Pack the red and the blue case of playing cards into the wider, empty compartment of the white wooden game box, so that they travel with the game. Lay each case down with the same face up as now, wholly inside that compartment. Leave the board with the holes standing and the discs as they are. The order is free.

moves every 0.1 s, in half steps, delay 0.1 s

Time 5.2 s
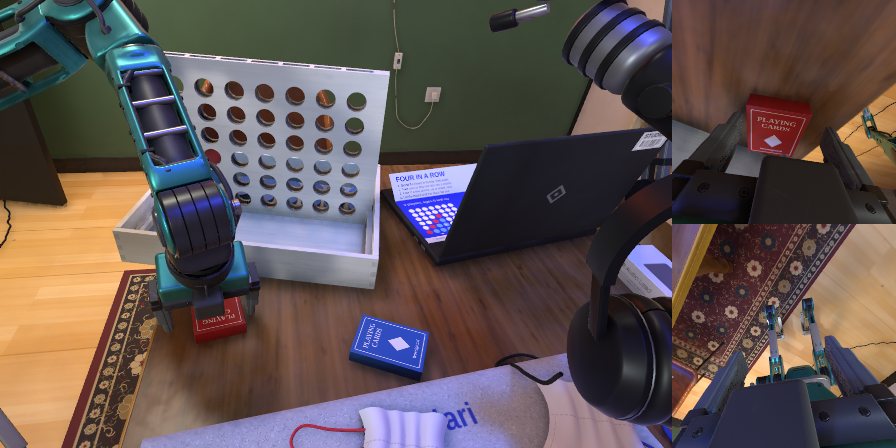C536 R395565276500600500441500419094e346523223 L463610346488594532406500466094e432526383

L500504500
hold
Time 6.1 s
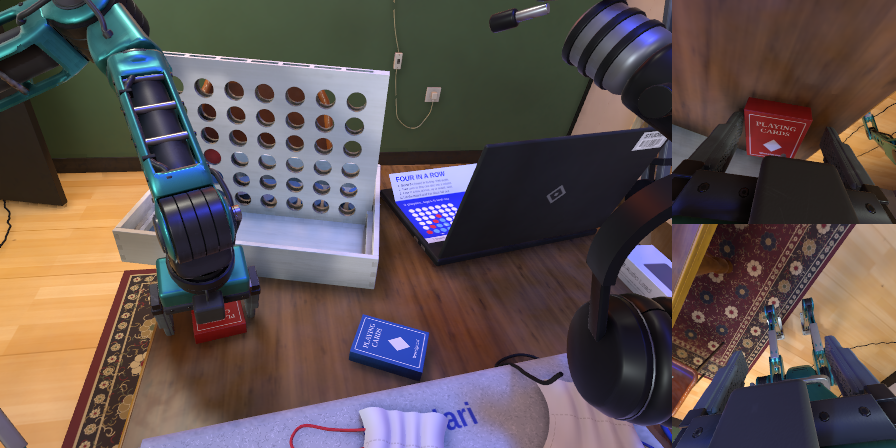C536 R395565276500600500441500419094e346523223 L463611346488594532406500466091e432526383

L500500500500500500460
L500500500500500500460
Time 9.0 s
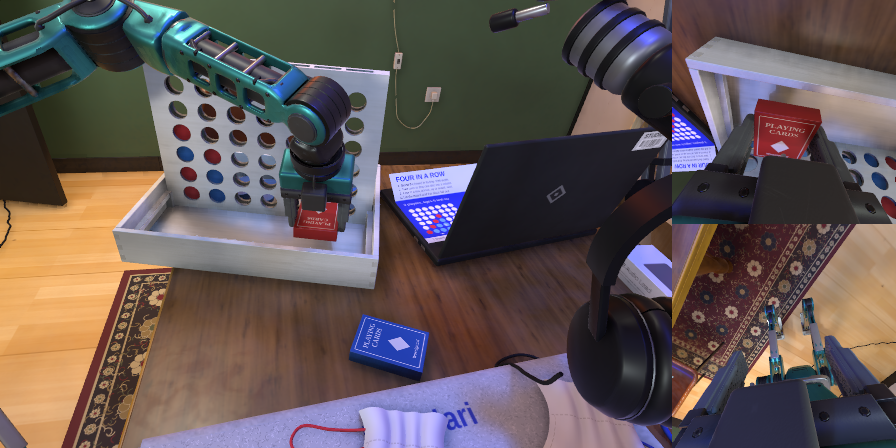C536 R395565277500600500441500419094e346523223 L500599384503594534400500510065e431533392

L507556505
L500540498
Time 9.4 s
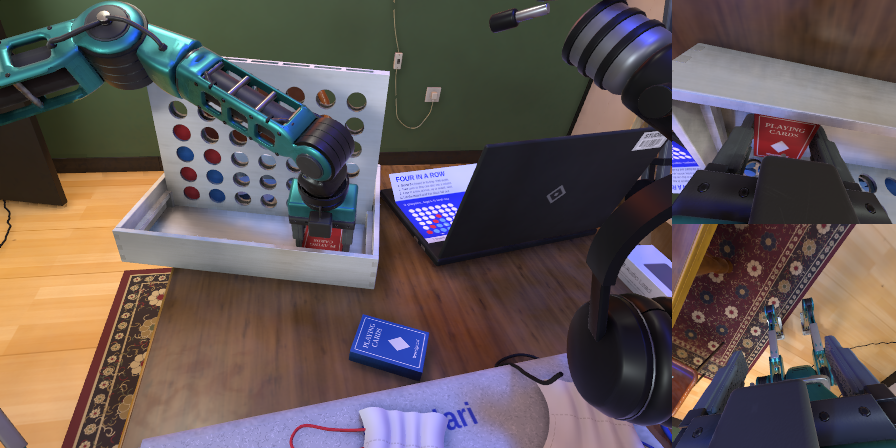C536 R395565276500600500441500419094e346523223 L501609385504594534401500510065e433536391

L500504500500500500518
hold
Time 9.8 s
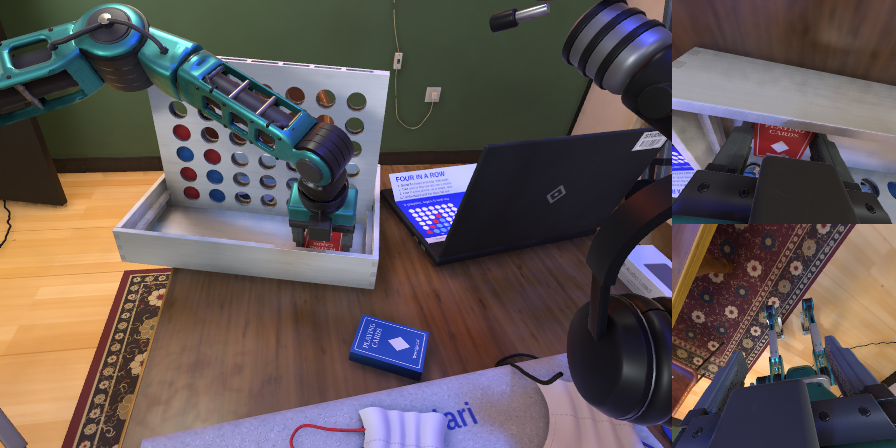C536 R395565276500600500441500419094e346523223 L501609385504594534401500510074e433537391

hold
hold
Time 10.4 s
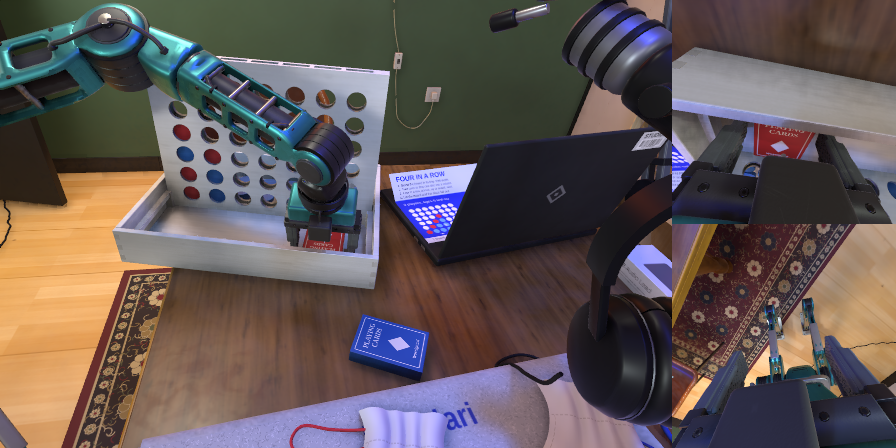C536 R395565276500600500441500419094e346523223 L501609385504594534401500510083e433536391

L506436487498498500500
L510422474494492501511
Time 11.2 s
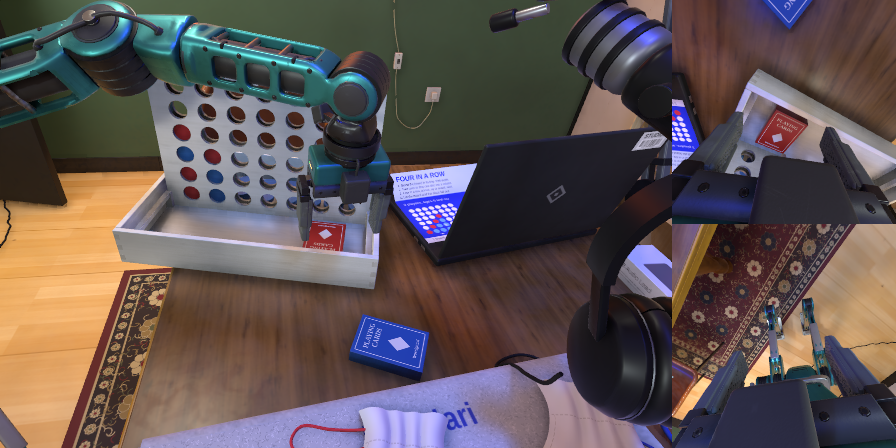C536 R395565276500600500441500419094e346523223 L508590367498600507406501467094e437535378

L531500439469450484500
L533502438471450480500
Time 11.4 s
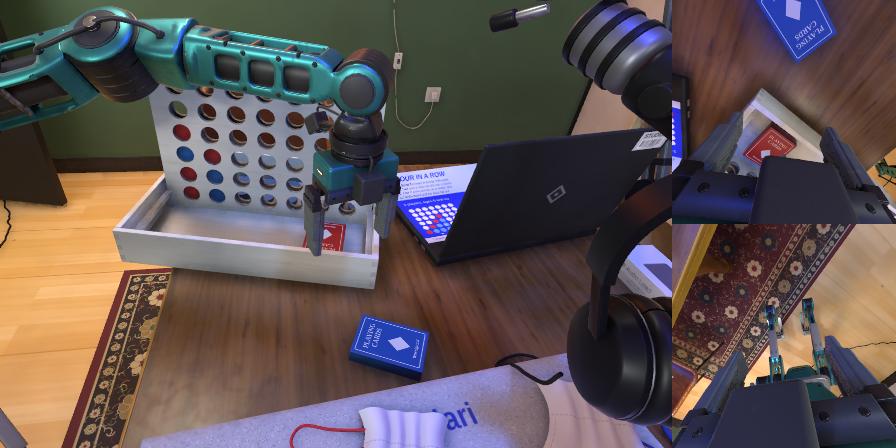C536 R395565276500600500441500419094e346523223 L511589360503600495414501449094e437536378

L533506440474448478500
L534508442476448475500
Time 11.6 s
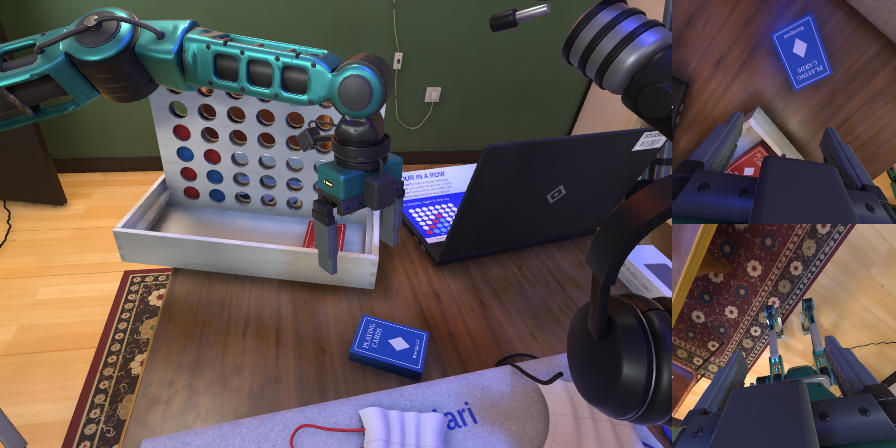C536 R395565276500600500441500419094e346523223 L515590353513598486426500433094e436535381

L532514447480448473500
L531522453482450472500
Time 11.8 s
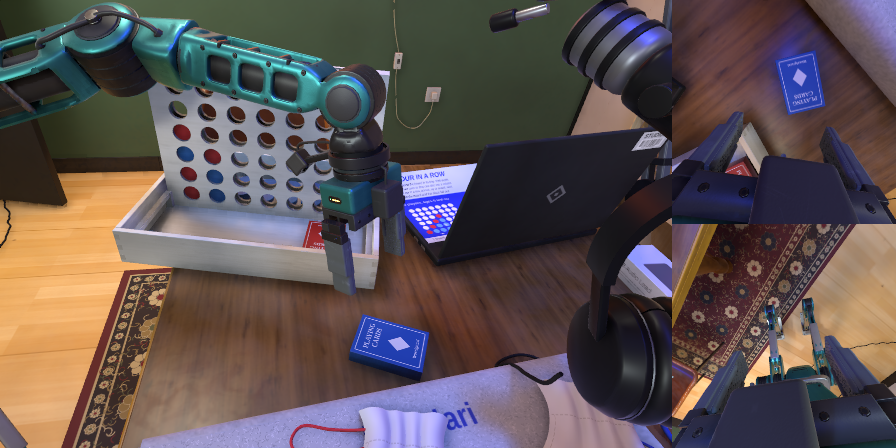C536 R395565276500600500441500419094e346523223 L518591347525595482441500419094e435534383

L530540455486456474500
L526554460490464477500e506496475
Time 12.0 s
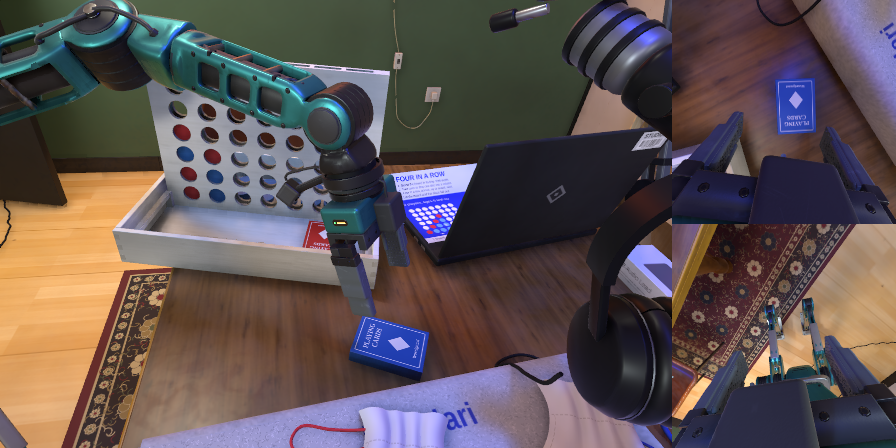C536 R395565276500600500441500419094e346523223 L522594342538591482457500410094e435533382

L518554471494480487500e510502470
L508544485e509512480
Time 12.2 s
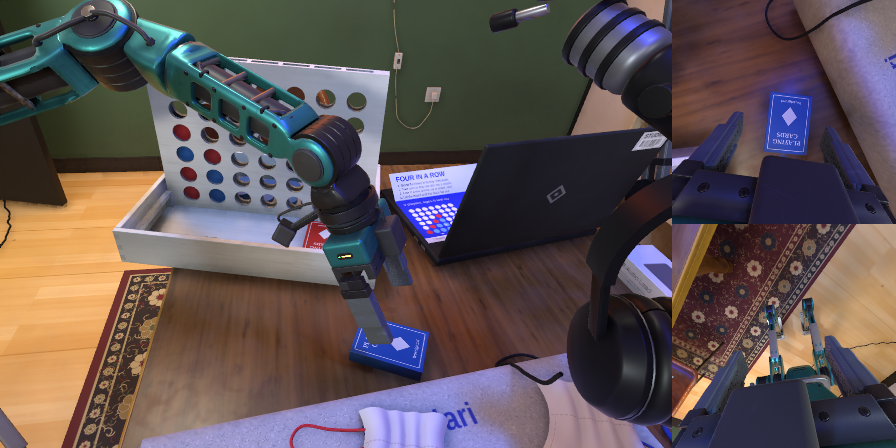C536 R395565276500600500441500419094e346523223 L524600337546587484468500405094e436533379

L503524495e505510493
L500508498e502504500
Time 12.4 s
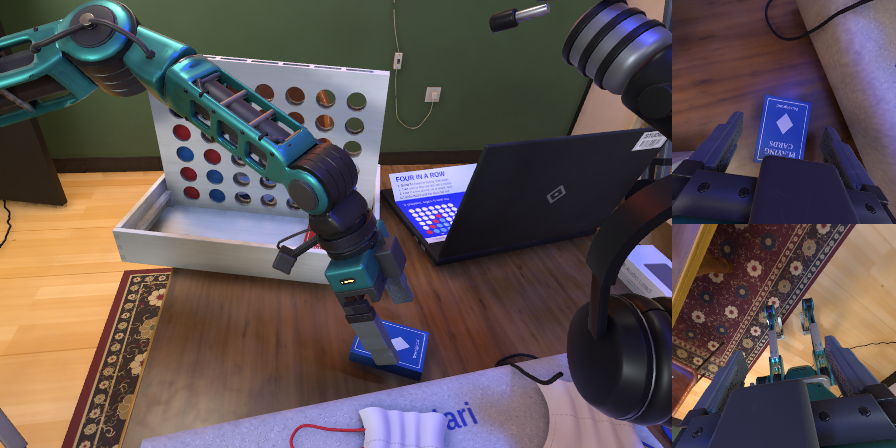C536 R395565277500600500441500419094e346522223 L525604336547587484469499405094e437535378

hold
hold
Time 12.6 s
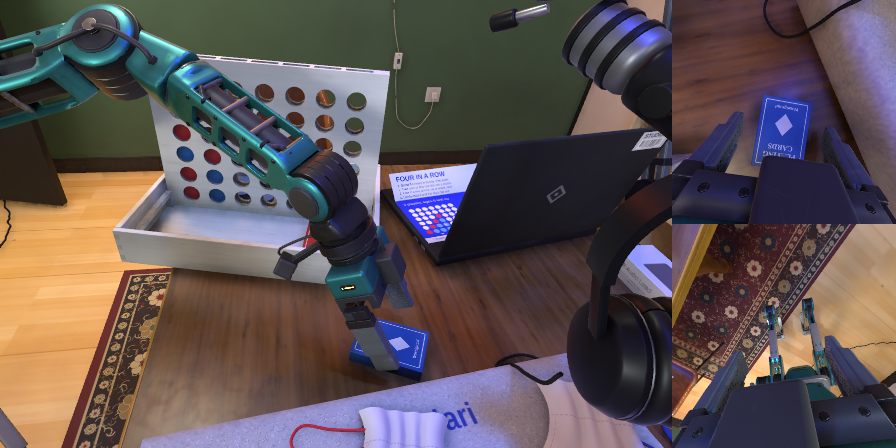C536 R395565276500600500441500419094e346522222 L525605336547587484469499405094e437535378

L500514500502500500500
L500526500
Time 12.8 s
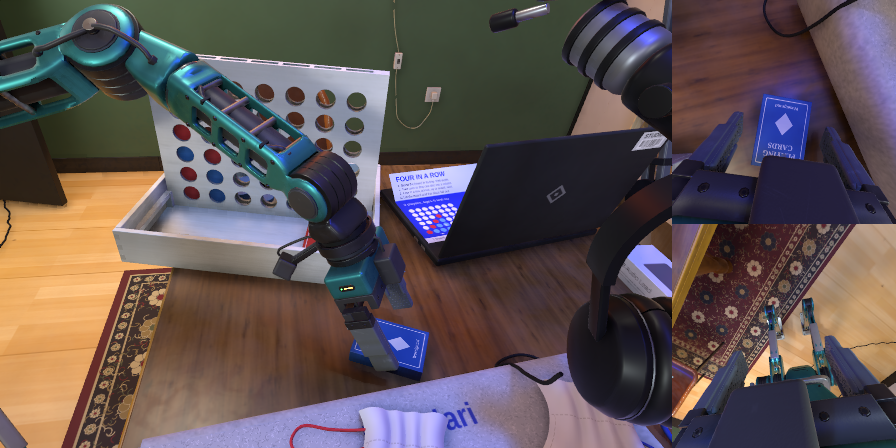C536 R395565276500600500441500419094e346522222 L525605336547587484469499405094e437535378

L500528500
L500522500
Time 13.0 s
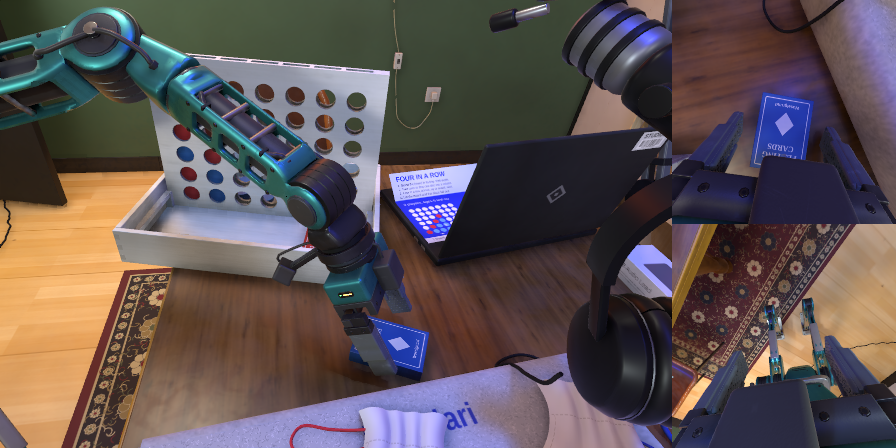C536 R395565276500600500441500419094e346522222 L525608336547587485469500405094e438536377

L500514500
hold
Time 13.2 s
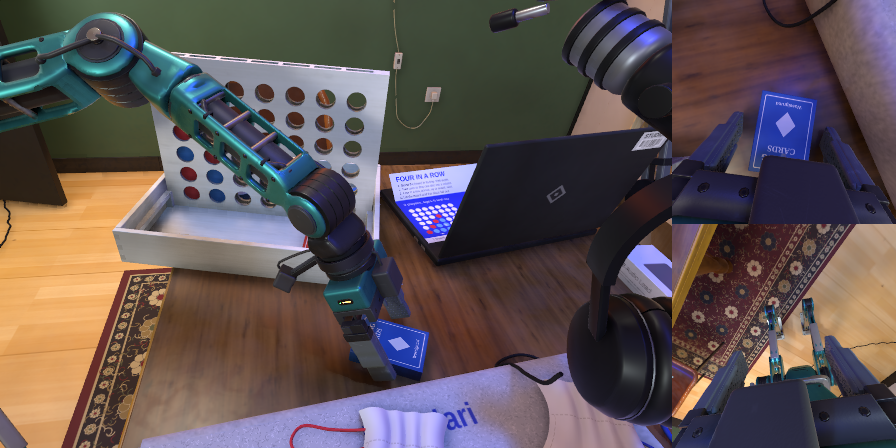C536 R395565276500600500441500419094e346522222 L525611336547587485469500405094e438537377

hold
L500500498500500500460
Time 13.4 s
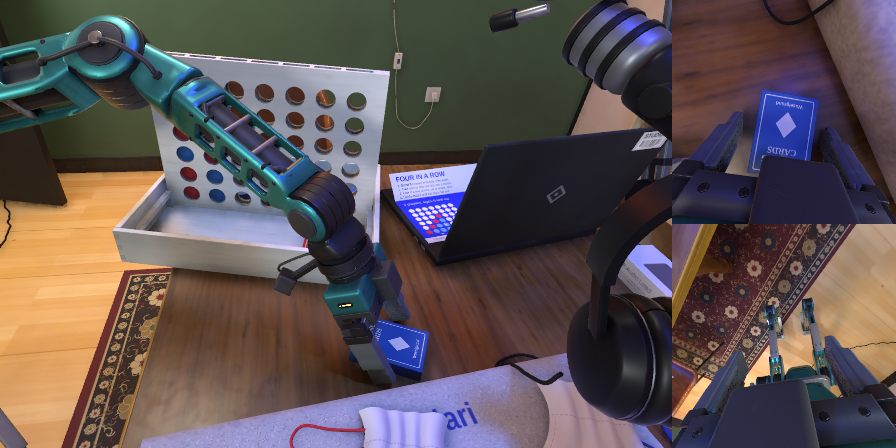C536 R395565276500600500441500419094e346522222 L525611336547587485469500405094e438537377

L500500500500500500460
L500500500500500500460
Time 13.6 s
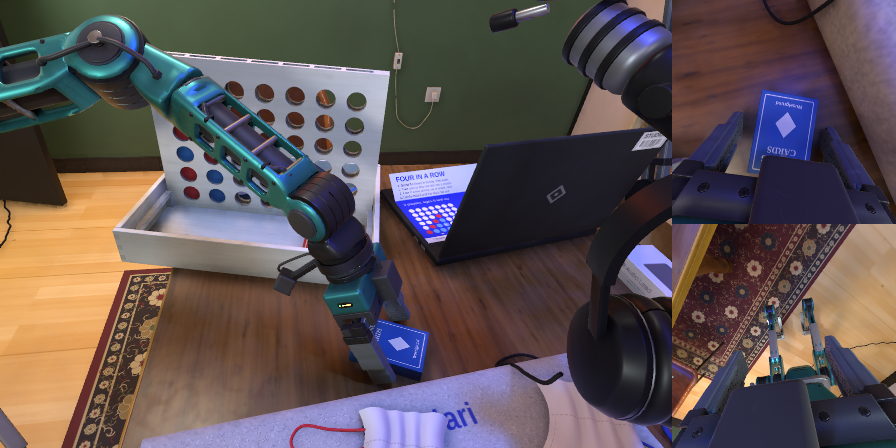C536 R395565276500600500441500419094e346522222 L525611336547587485469500405087e438537377

L500500500500500500460
L500500500500500500460
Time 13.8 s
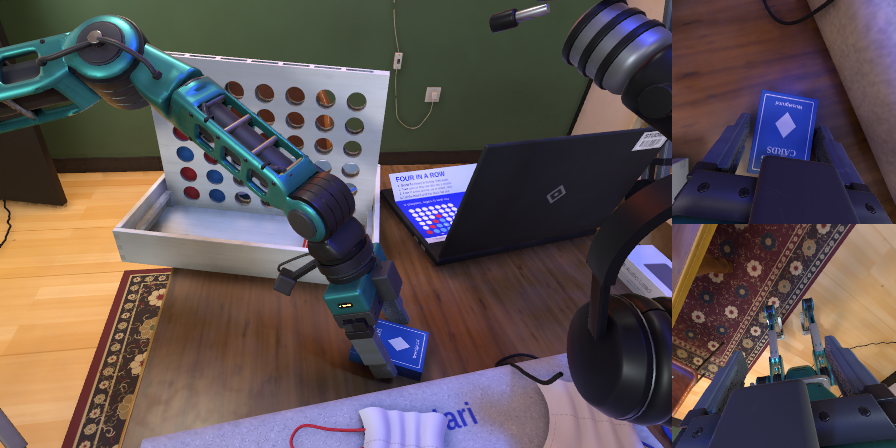C536 R395565276500600500441500419094e346522222 L525611336547587485469500405069e438537377

L500500500500500500460
L500498500500500500490
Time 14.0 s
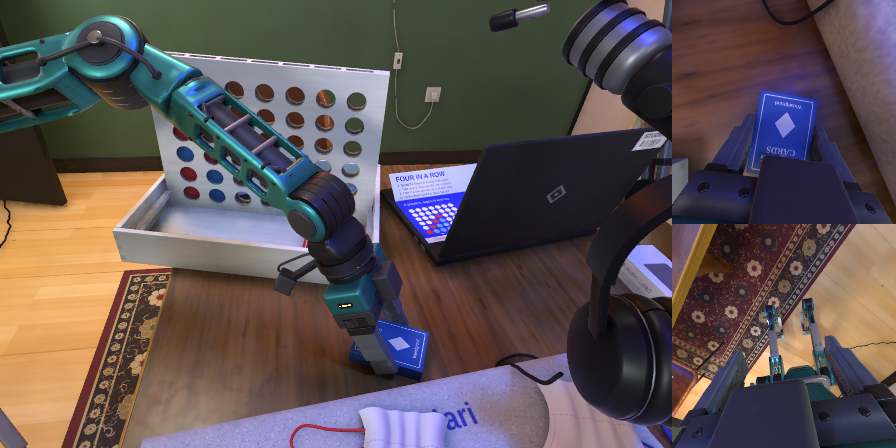C536 R395565276500600500441500419094e346522222 L525611336548587485469500405065e438537377

L500486500500500500490
L500468500500500500490
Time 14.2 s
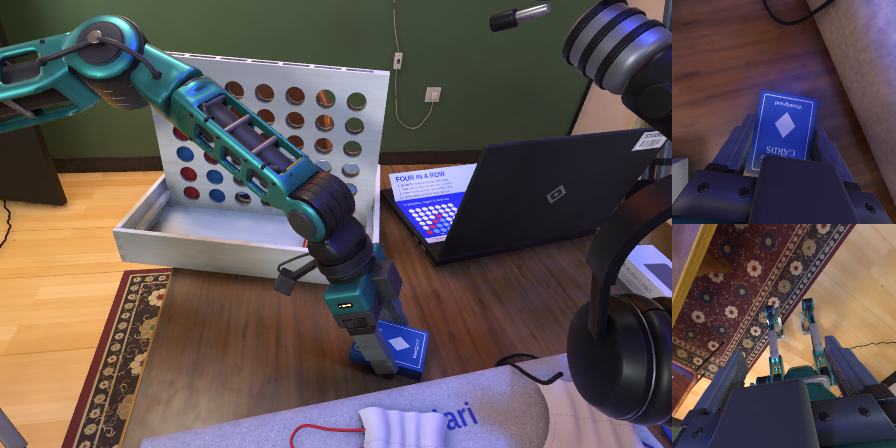C536 R395565276500600500441500419094e346522222 L525610336547587485469500405065e438537377

L500448500
L500436500
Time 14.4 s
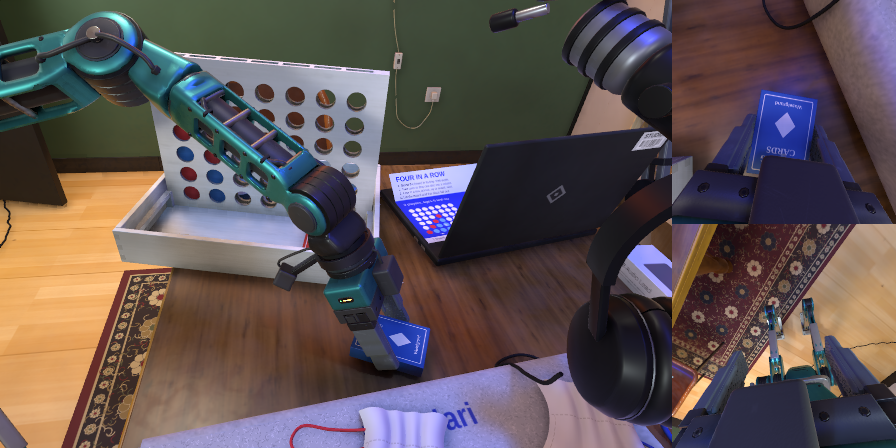C536 R395565276500600500441500419094e346522222 L525606336547587485469500405065e437535378

L500444500
L500460500
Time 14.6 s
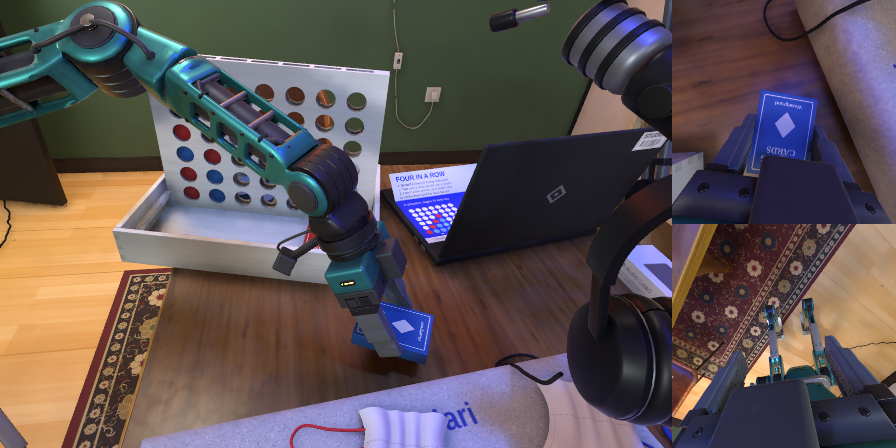C536 R395565276500600500441500419094e346522222 L525599336548587484469500405065e436532379

L500480500
hold
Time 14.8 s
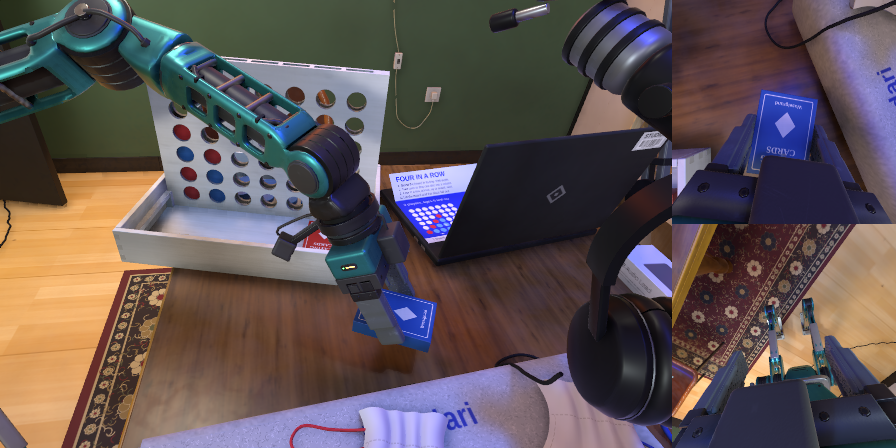C536 R395565276500600500441500419094e346522222 L525595336547587484469500405065e436531379

hold
hold
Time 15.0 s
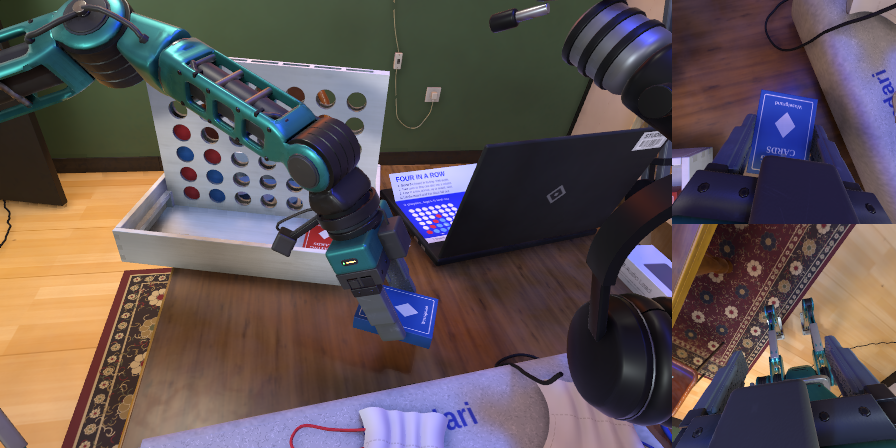C536 R395565276500600500441500419094e346522222 L525595336547587485469500405065e436531379

L488488512500496500500
L476478526500488500500
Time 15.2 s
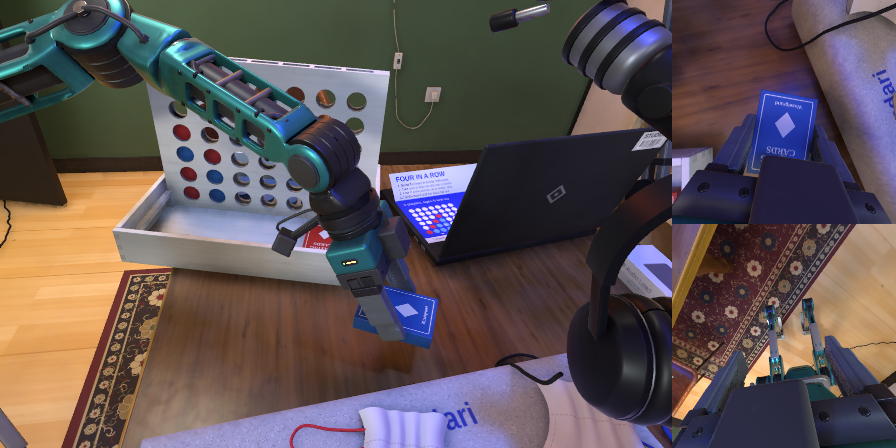C536 R395565276500600500441500419094e346522222 L524595337548587485470500405065e435530380

L462470542500468498500
L452474556500450500500
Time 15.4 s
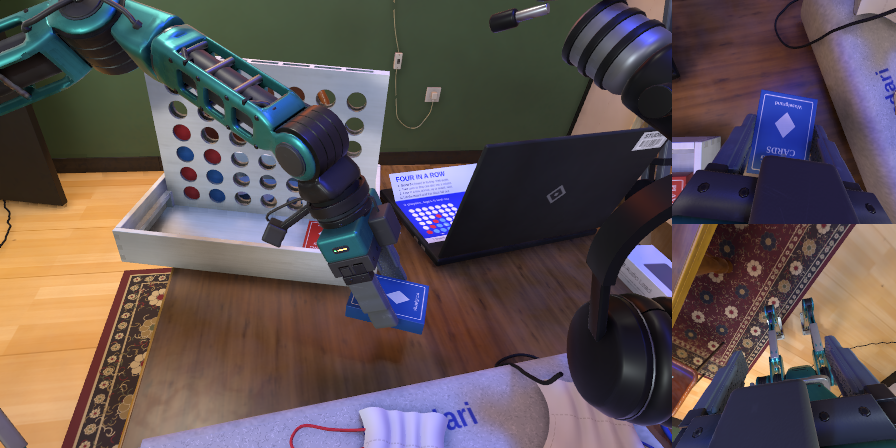C536 R395565277500600500441500419094e346522222 L520591341550586490481500402065e432525384

L447480563500440500500
L447488563500438502500
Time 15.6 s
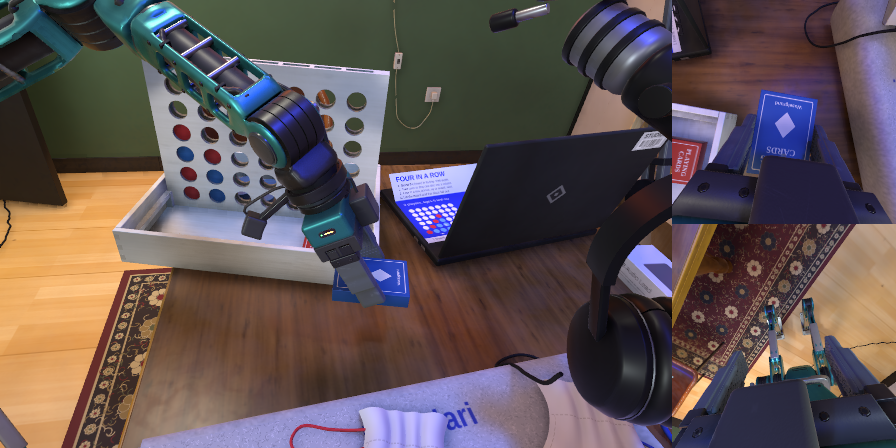C536 R395565276500600500441500419094e346522222 L514589348551586501503500400065e428520386

L447492563500436502500e475466508
L445494563500434500500e479476509
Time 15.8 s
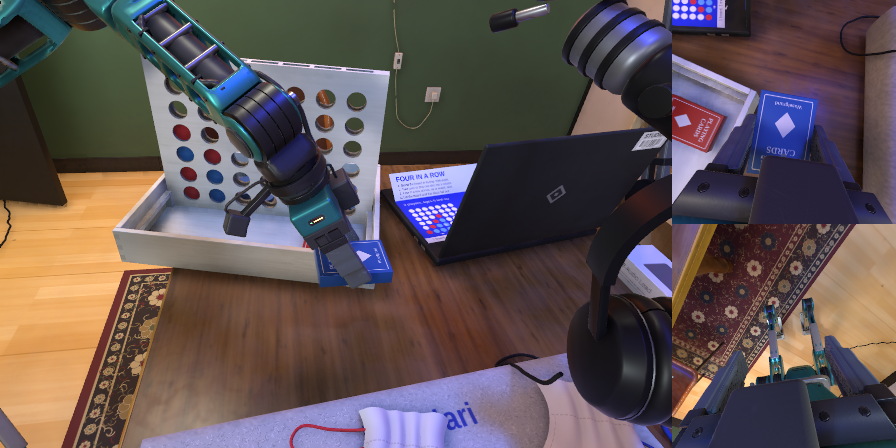C536 R395565276500600500441500419094e346522222 L508588355548587513526500404065e425516388

L443498563502434500500e483490519
L442500561502436500500e487494518
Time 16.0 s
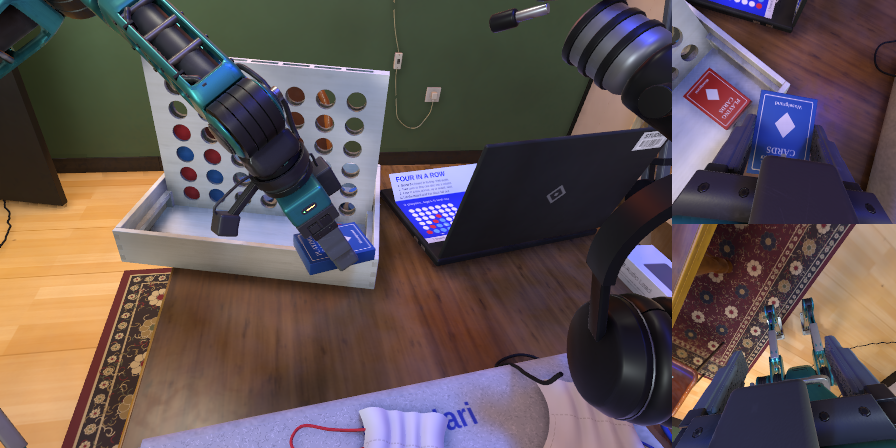C536 R395565276500600500441500419094e346523222 L502588362544586525549500413065e423514390

L442500561500436500500e485488510
L442498561500436500500e484484504
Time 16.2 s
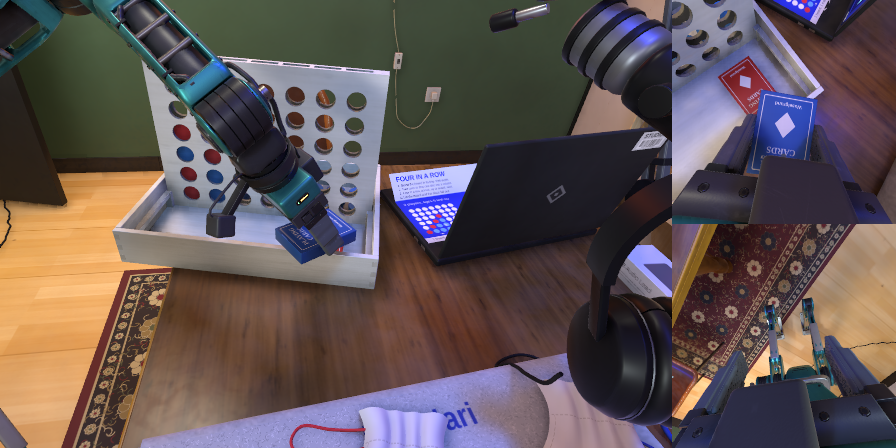C536 R395565277500600500441500419094e346523223 L496588369537586534569499428065e421513391

L440500560500436502500
L438506558500436502500
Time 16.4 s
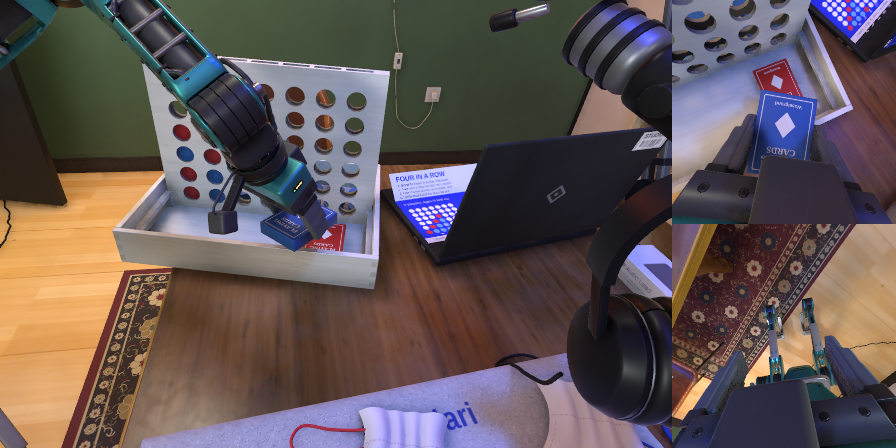C536 R395565276500600500441500419094e346523223 L489588376528586542584499446065e419512392

L438514558500436500500
L440526558500438500500
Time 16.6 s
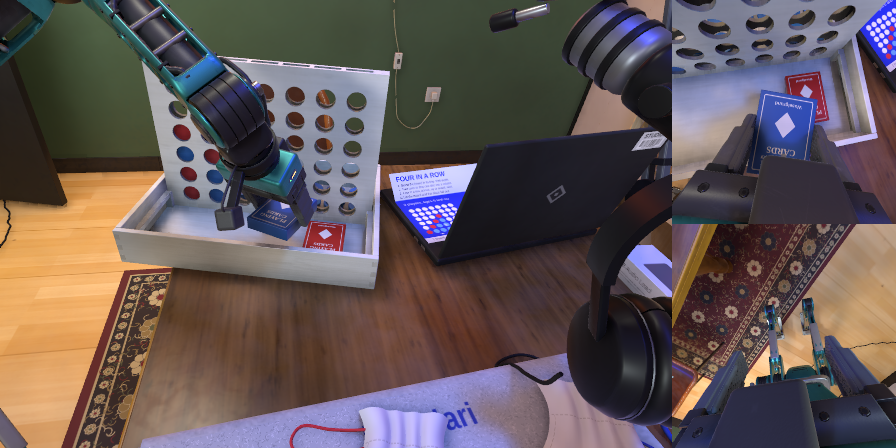C536 R395565276500600500441500419094e346523223 L482589382517586547595499468065e418511394

L447550552500458502500
L458570541500478502500
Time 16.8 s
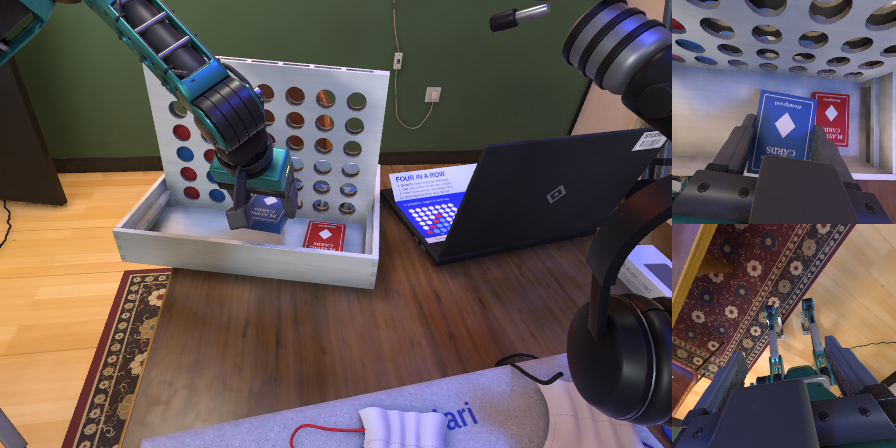C536 R395565276500600500441500419094e346523223 L475597389507587550599500487065e418513397

L475572524e513520506
L491560507500498500500
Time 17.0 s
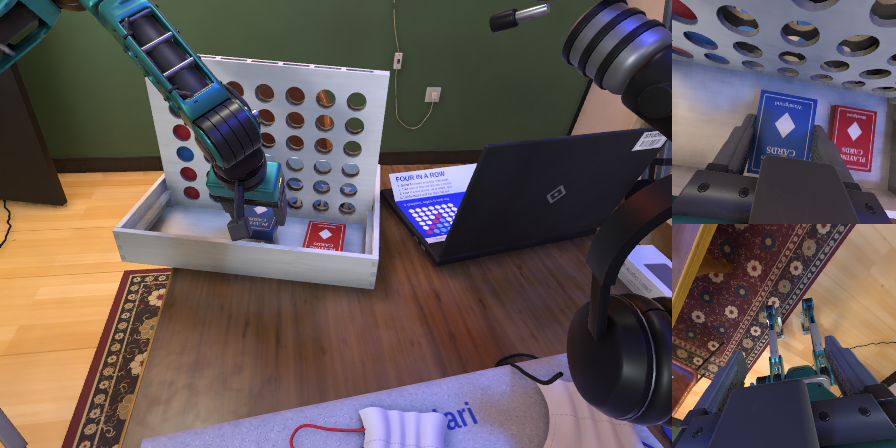C536 R395565277500600500441500419094e346523222 L473603391506587550599500489065e419515398

L498540500
L500524500
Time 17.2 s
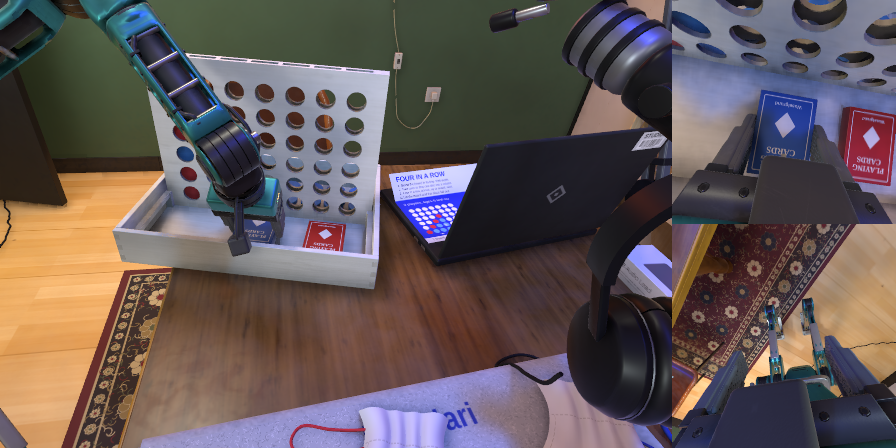C536 R395565276500600500441500419094e346523222 L473608391505586550599500490065e421517397

L502512500
L502504498500500500518
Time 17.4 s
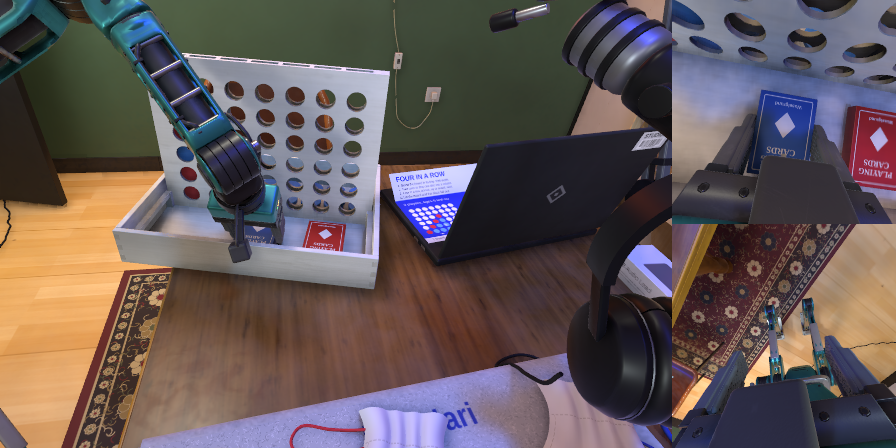C536 R395565276500600500441500419094e346523222 L473609391505586550599500489065e421518397

hold
hold
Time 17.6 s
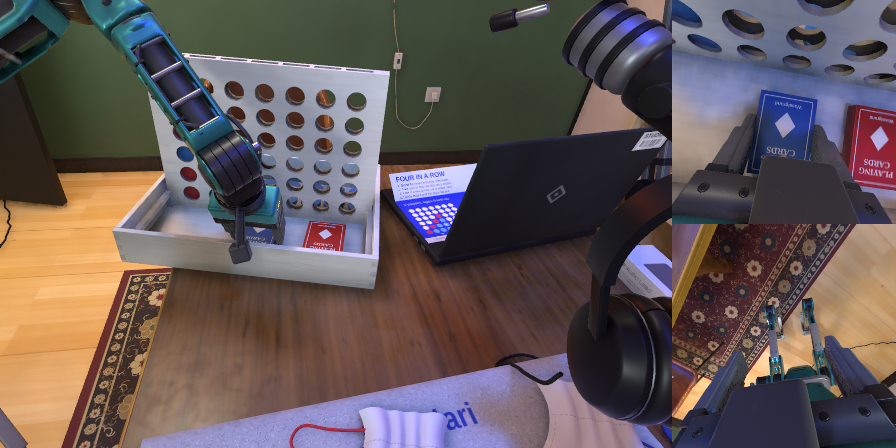C536 R395565276500600500441500419094e346523222 L473609391505587550599500490069e421518397

hold
hold
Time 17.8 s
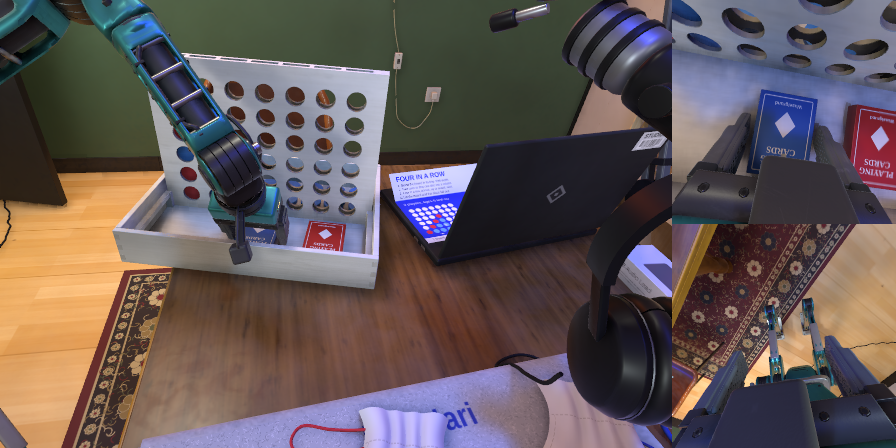C536 R395565276500600500441500419094e346523222 L473609391505586550599500490083e421518397

hold
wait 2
L500480500
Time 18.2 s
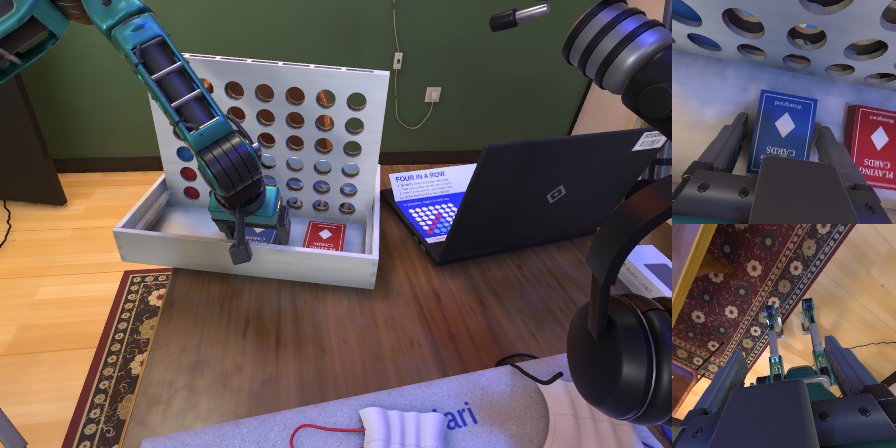C536 R395565276500600500441500419094e346523222 L473609391505586550599500490083e421518397

L500456500
L495428497
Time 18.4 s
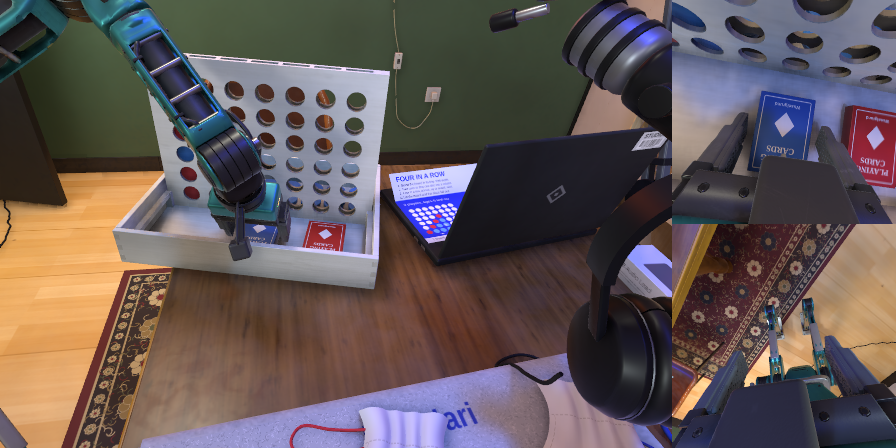C536 R395565276500600500441500419094e346523222 L473603391505587550599500490083e420516398

L490410489
L480402477
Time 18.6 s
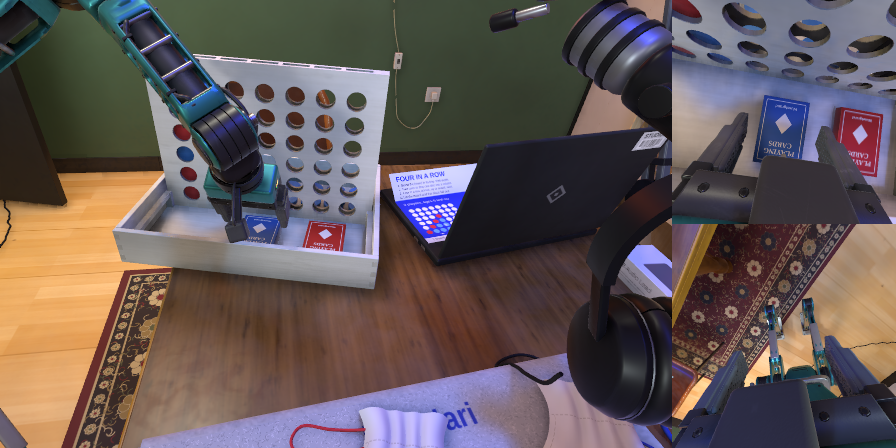C536 R395565276500600500441500419094e346523222 L472595390506587550599499490083e415512399

L468406464e465470507
L459418454e472486514
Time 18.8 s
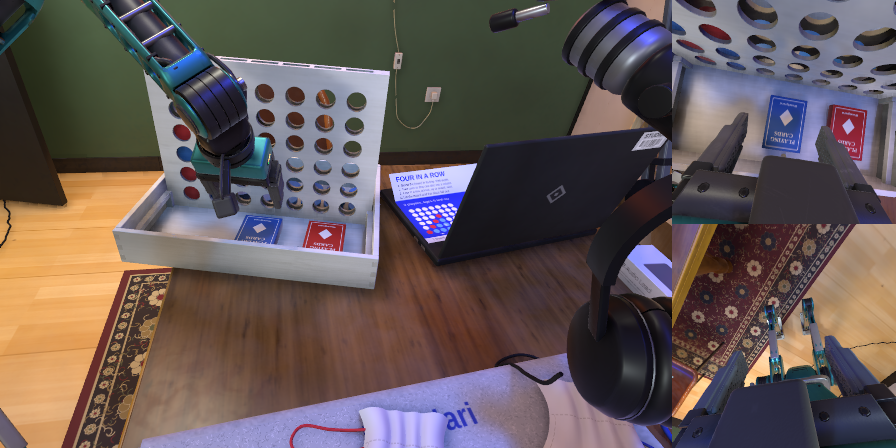C536 R395565276500600500441500419094e346523222 L469584386506587550599499489083e411508399

L454432448e481492511
L461450455
